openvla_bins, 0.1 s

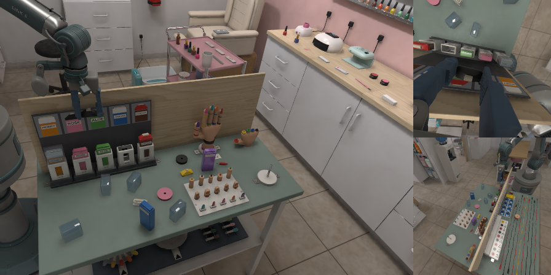R -414 -77 953, -17 77 61, -93 7 -36, 49. Base. Camera 878, 12 -77 -63

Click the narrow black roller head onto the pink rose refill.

119 143 135 129 125 126 111 128 128 128
